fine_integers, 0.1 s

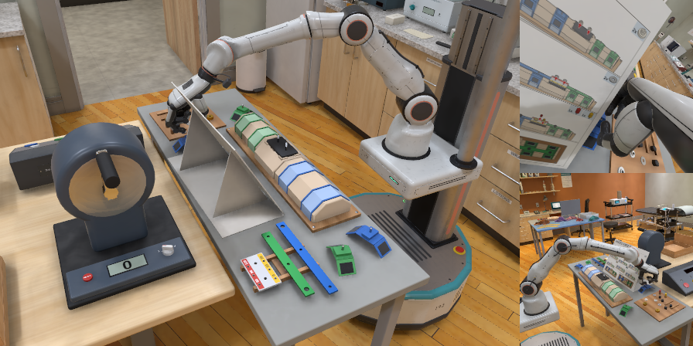R 786 -263 52, 0 1 -100, 99 -13 0, 4, tips 24 48 154, 25 85 157, 9 62 105, -14 57 94, -31 55 85. Base. Camera 1107 1013 825, -34 -73 -59, -91 41 2
78644,-26302,5198,-23527,-20738,-30,402,2393,4815,15428,2545,8530,15677,908,6163,10519,-1431,5673,9385,-3061,5521,8487,0,0,0

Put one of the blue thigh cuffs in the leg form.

78643,-25785,4993,-23528,-20742,-26,385,2401,4774,15417,2542,8505,15663,906,6157,10529,-1393,5720,9306,-3020,5527,8500,6,-1,0
